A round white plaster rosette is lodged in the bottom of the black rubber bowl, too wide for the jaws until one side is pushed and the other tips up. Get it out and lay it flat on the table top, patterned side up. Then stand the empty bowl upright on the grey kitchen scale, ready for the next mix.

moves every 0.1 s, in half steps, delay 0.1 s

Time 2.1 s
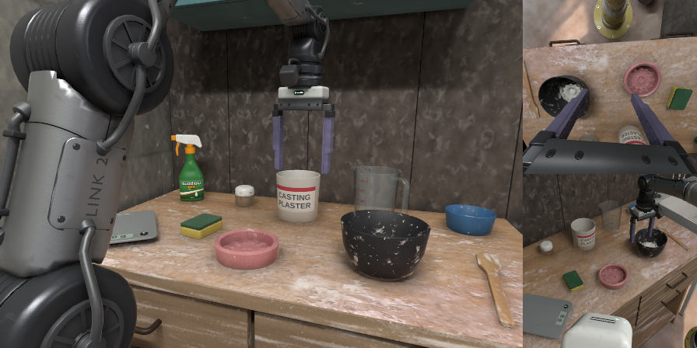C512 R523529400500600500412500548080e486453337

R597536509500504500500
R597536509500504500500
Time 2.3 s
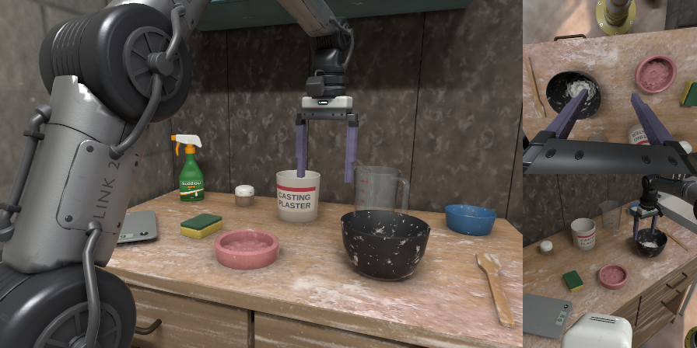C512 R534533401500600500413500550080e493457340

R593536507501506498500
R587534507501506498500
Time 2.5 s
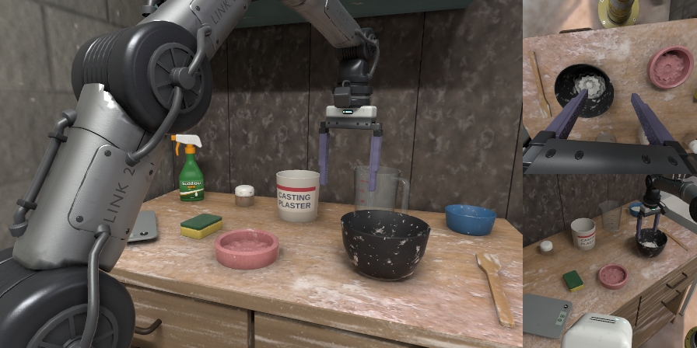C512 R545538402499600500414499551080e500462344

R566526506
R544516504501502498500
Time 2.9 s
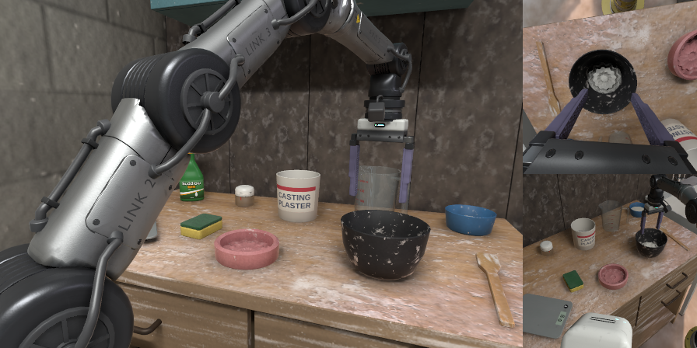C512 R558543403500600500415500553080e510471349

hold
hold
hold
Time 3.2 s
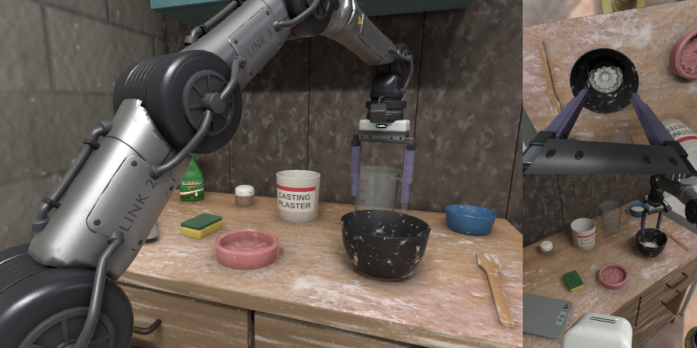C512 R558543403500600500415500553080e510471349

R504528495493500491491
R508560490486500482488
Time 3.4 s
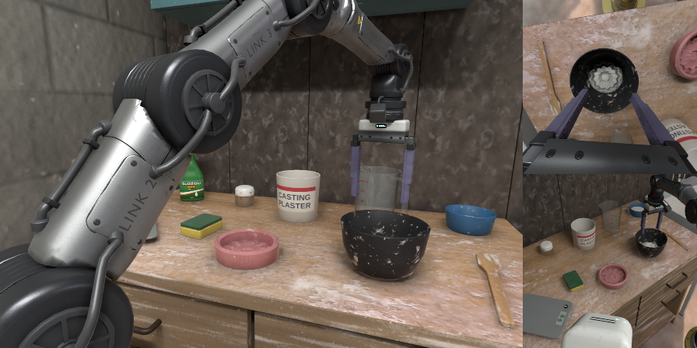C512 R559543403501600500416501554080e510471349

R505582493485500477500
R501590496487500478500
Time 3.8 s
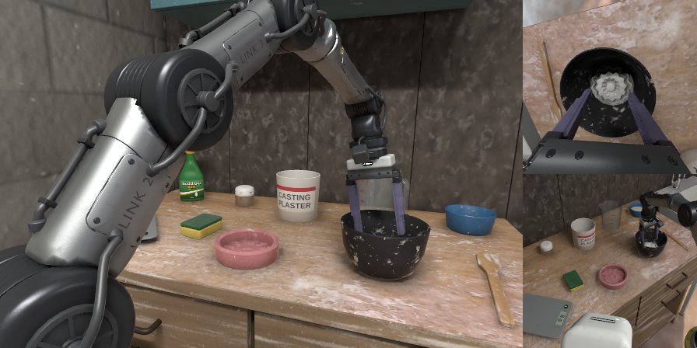C512 R559562402516598489417520552068e508474353

R503538499
R503526497
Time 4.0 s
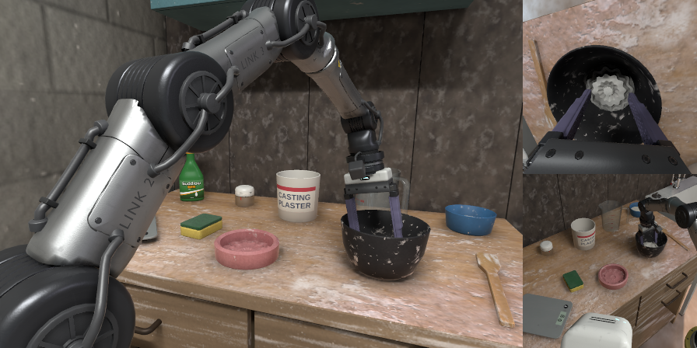C512 R559567402517598489417521552068e508476355

R501518498
R497516501
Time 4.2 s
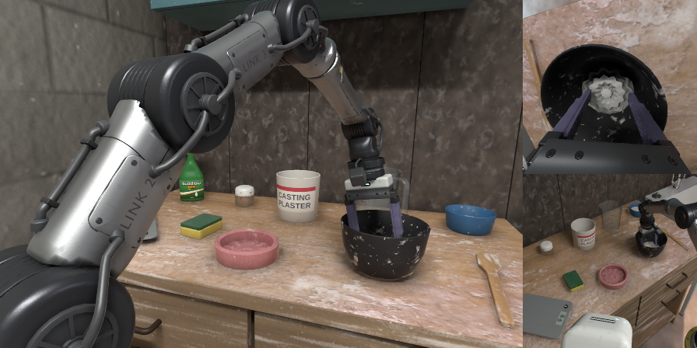C512 R560569402517598489417521552068e509477356

R497516501
hold
R500518500
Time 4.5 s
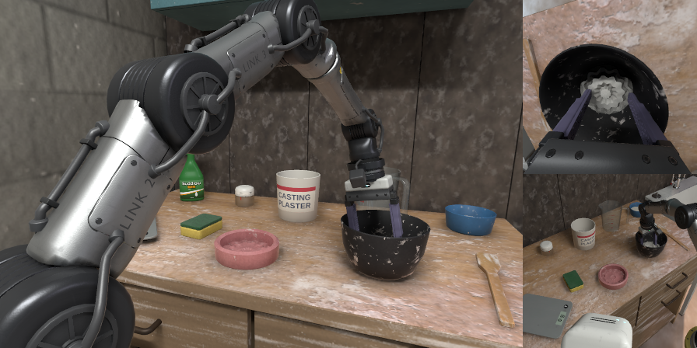C512 R559570402517598489417520552067e509478356

hold
hold
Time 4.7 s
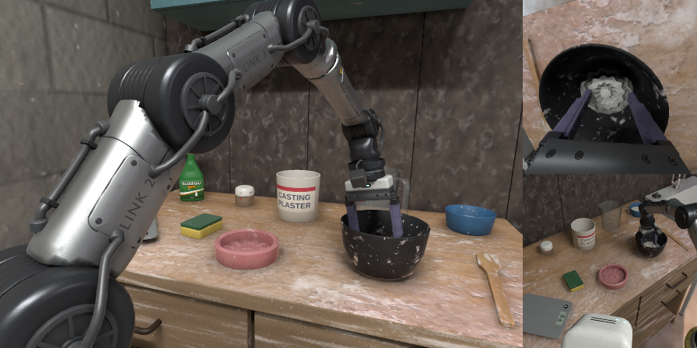C512 R560570402517598489417520552067e509478356

R498500499
R500480500497502497500
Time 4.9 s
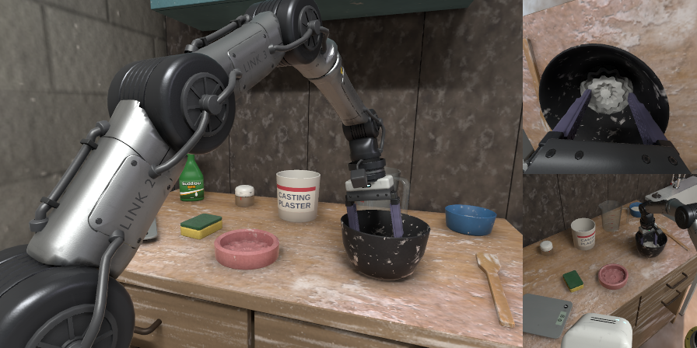C512 R560570402517598490417520552067e509478356

R505444498492500486500
R514418492489500479500
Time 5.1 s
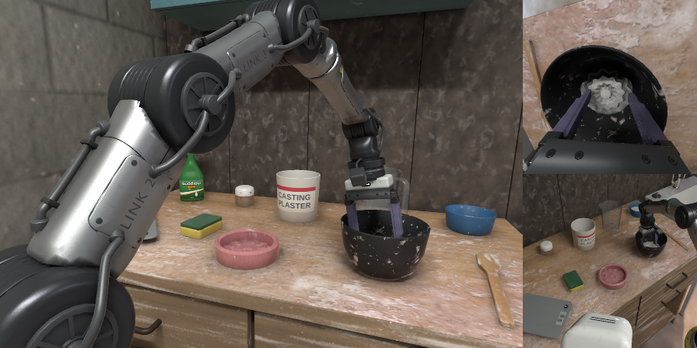C512 R559568402517598488417521552068e509477355

R537432475486500475500
R562460459483500477500
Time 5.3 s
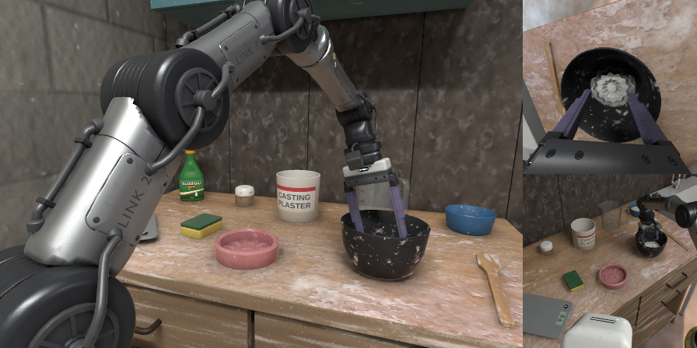C512 R561559401525596485419529551068e505474355

R574496451489500485500
R573522453
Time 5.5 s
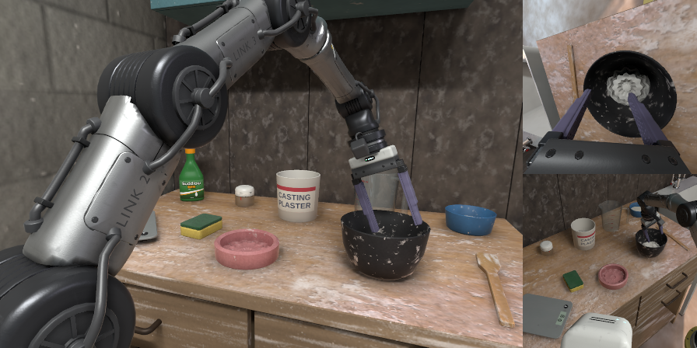C512 R568554397534592479422540549068e506473354

R554534465
R531536480
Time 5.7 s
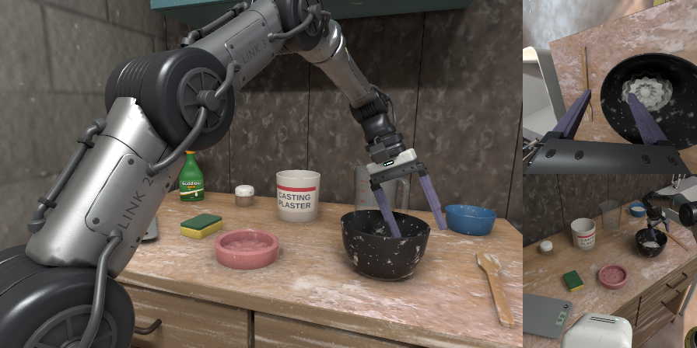C512 R576557391536591477423542548068e510475352

R514532490
R505524498
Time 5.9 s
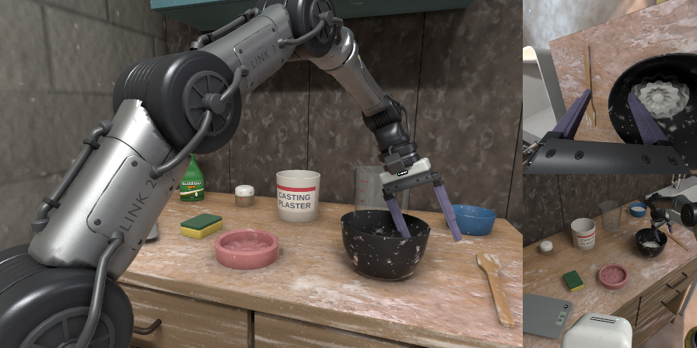C512 R580561389536591477423542548068e513477352

R500516500
R498512499
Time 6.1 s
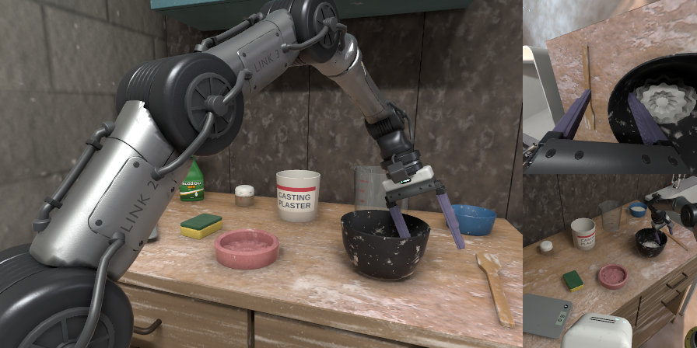C512 R580563388536591477423542548068e513478352

R499508502
R497508503
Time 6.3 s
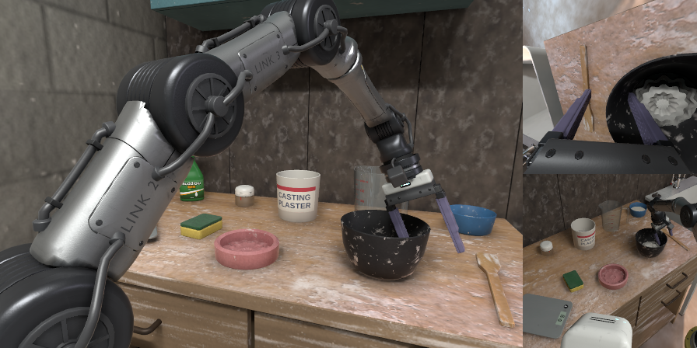C512 R580565388536591477423542548068e513478353

R495504502
R492498505
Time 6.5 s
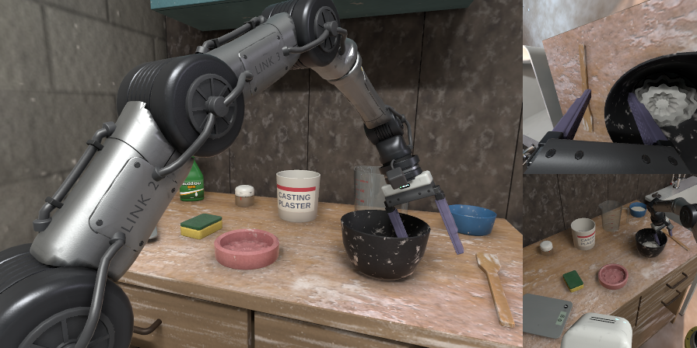C512 R580565389536591478423542548068e514479353

R481480512
R471458519
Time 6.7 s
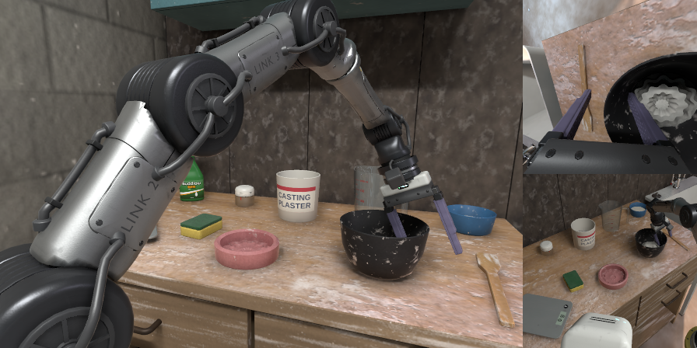C512 R579565389536591477423542548068e513479353

R460446528
R451444533
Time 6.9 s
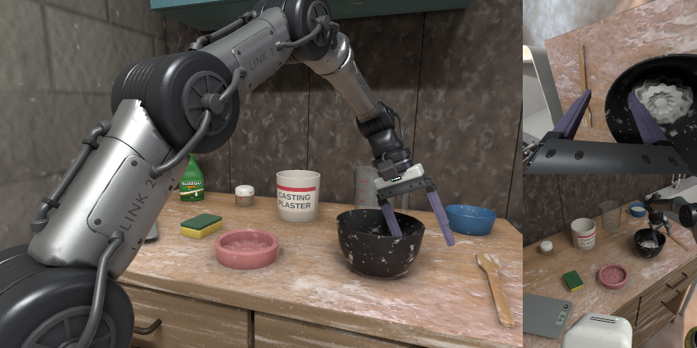C512 R576561391536591477423543548068e511476353

R455452530
R463466525
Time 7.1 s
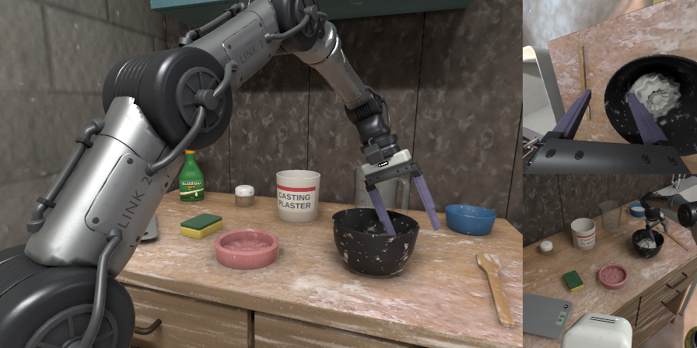C512 R571555395536590477423543548068e507474353

R477484515
hold
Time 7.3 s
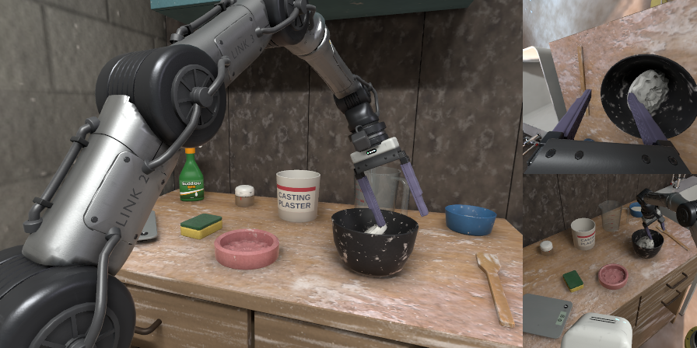C512 R567550397536590477423543548067e504472354

hold
hold
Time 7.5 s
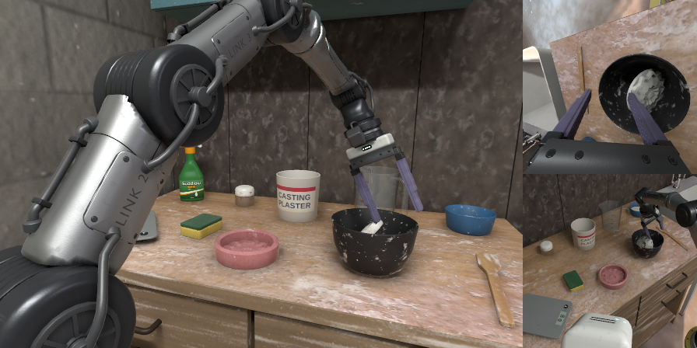C512 R566549398536590477423543548067e504472354

R491498507497500497500
R482490513493500491500
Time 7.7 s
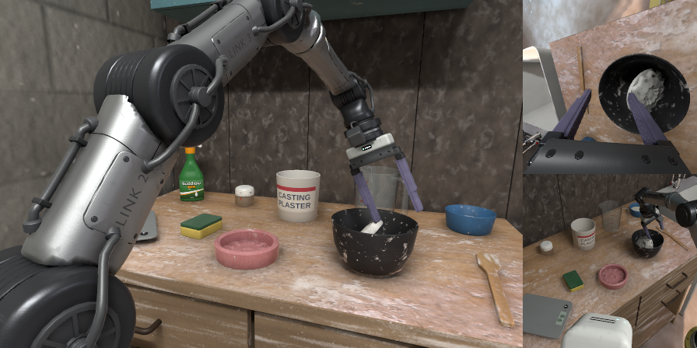C512 R566549398536590477423543548067e504472354

R477488515490502486500
R477490517489502483500
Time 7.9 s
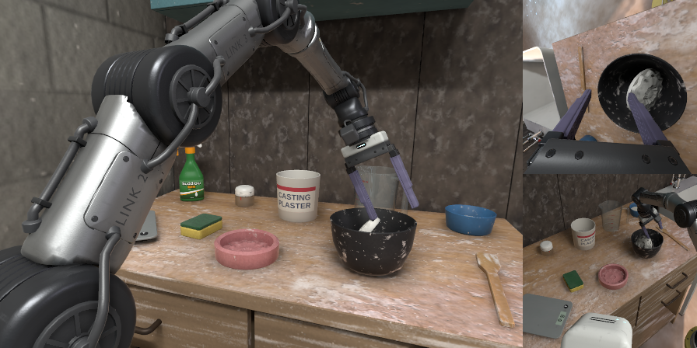C512 R564548399539589475425547547067e502472355

R474494518488500481500
R469498520488500481500
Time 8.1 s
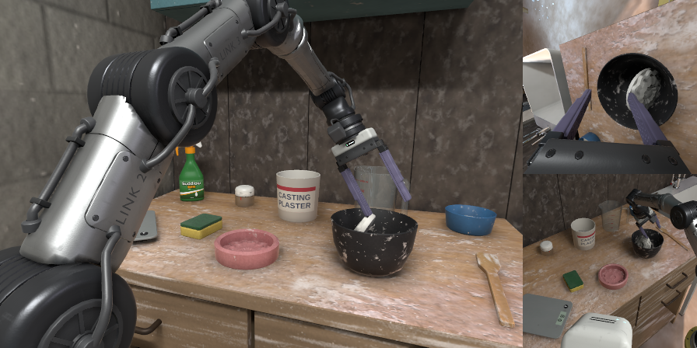C512 R561546401545585471429553546067e499473358

R466500523487500482500
R464498523487500482500
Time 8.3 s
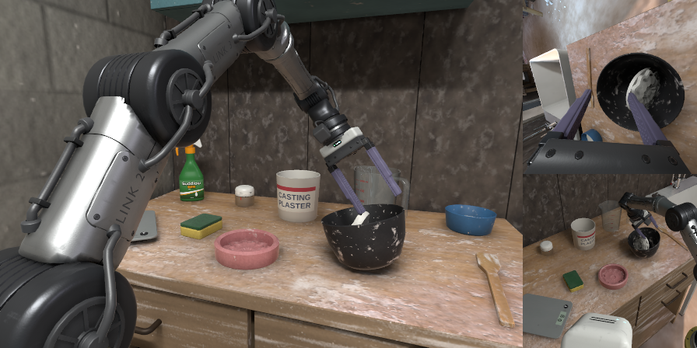C512 R558545403551579468433561543067e495474360

R466498521490500486500
R471504519495500492500
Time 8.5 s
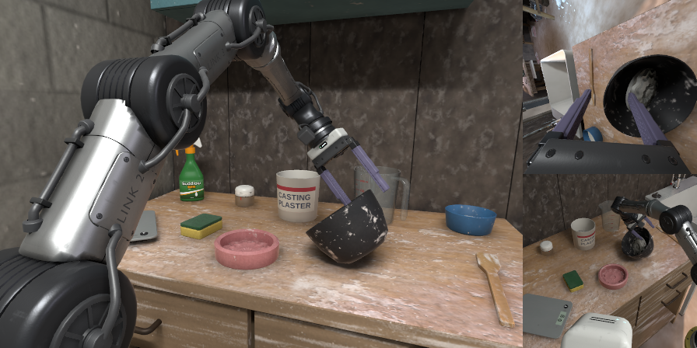C512 R553544406557574464437567540067e492475364

R480508514
R486510510501500503500
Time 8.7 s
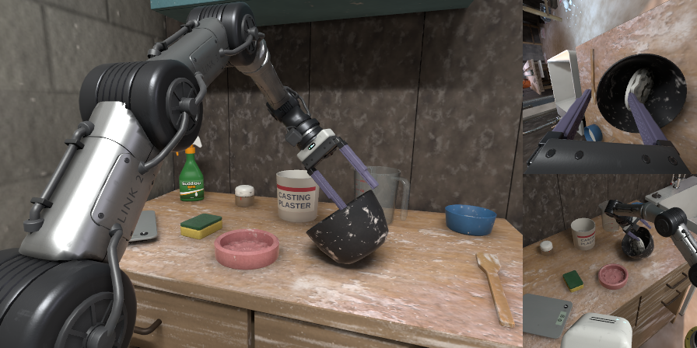C512 R550544408559571463440570538068e490477366

R492510505503500508500
R497512503505500508500
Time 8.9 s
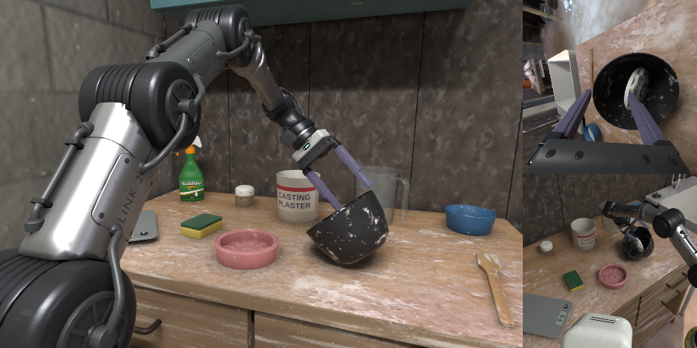C512 R548544409559572463439570539067e489477366

R502510501504500506500
R500508500502500505500
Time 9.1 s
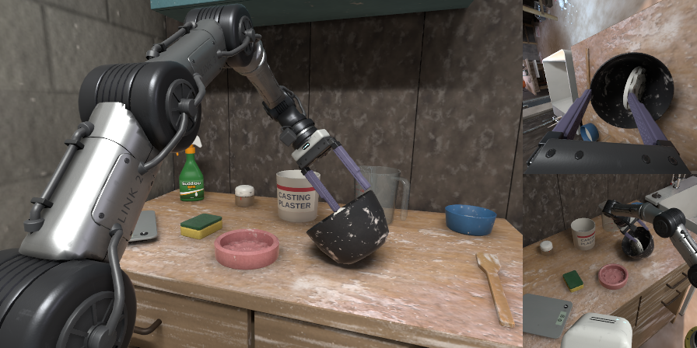C512 R547545410556575465437567540068e489477366

R497508503
R492508505501500503500
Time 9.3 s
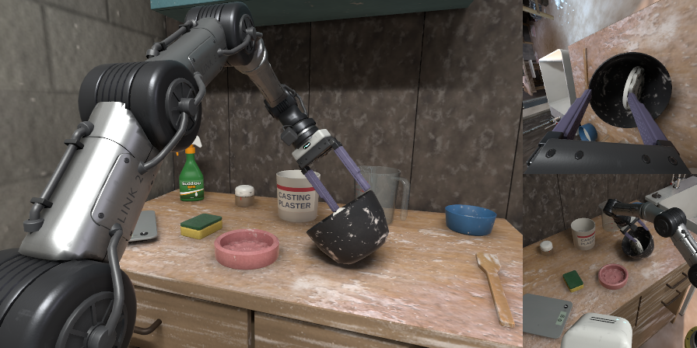C512 R547545410555576465436565541068e489476366

R491510507503500503500
R493508506504500506500
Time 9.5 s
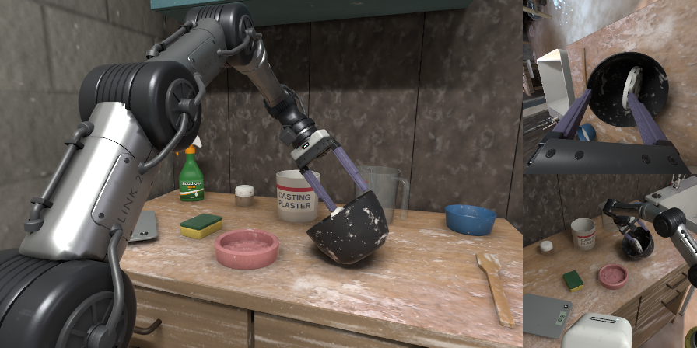C512 R546546411554577466435564541068e489477366

R495510502507500511500
R497510501509500516500
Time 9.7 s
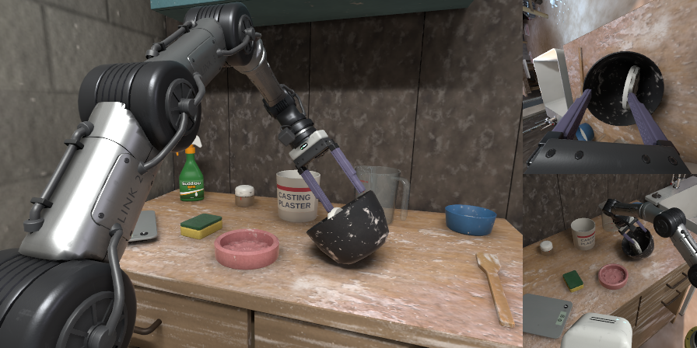C512 R545546411552579467434562542068e489477366

R502512501514500520500
R505510498516500521500
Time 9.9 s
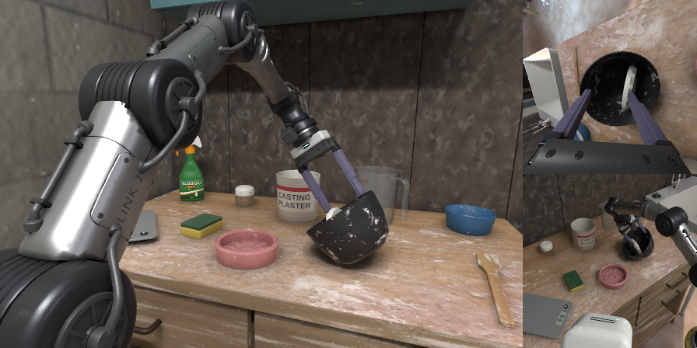C512 R544547412547583470430556544068e490476365

R503506497508500512500
R501502498503500503500
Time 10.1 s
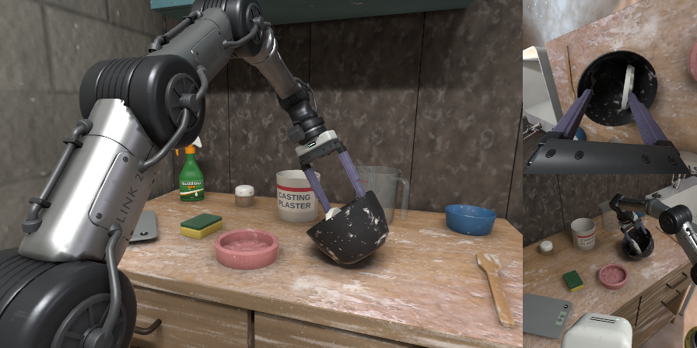C512 R545548411540588475426547547068e492474362

R500502500
hold
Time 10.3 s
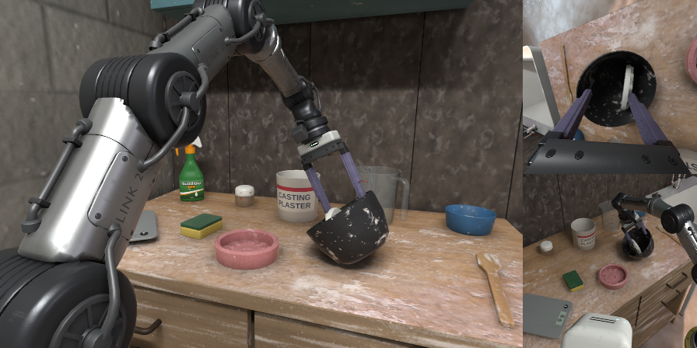C512 R545549411539589476425545548068e493473362

R500500500498500499480
hold
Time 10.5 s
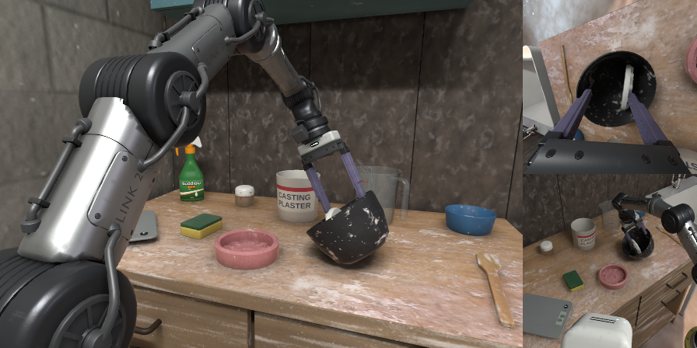C512 R545549411539589476425545548068e493473361

R502500501500500500500
hold
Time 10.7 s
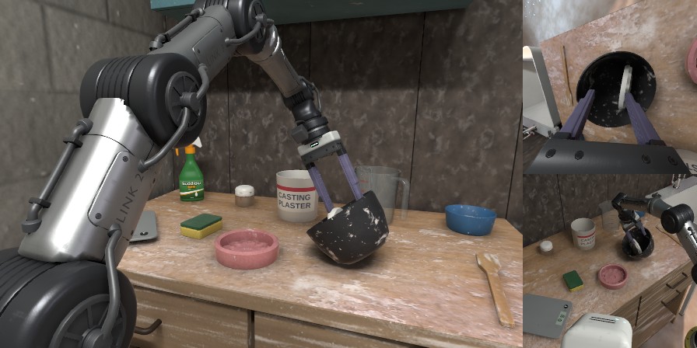C512 R545549411539589475425546547048e493474362

R500502500501500503500
R497508501508500514500
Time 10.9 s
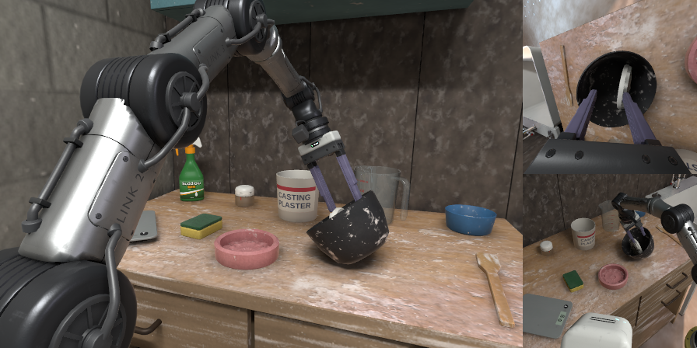C512 R545549411538589476425545547048e493474362

R495512502516500525500
R494514504519500529500
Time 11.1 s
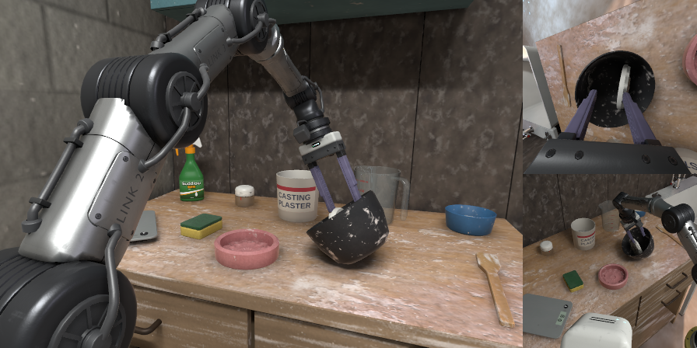C512 R545550411534591478423541548048e494473361

R494512504517500528500
R497506503513500518500
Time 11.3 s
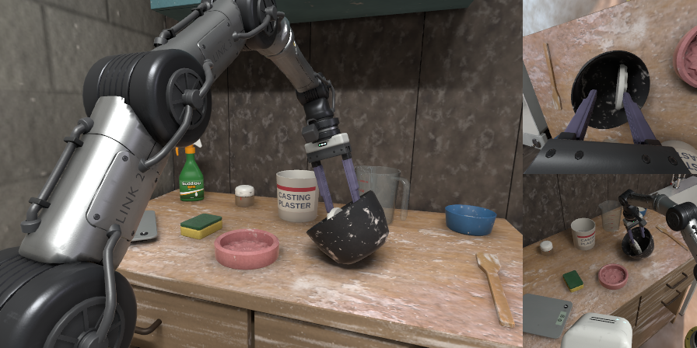C512 R544551412524596485419528551048e497472359

hold
hold
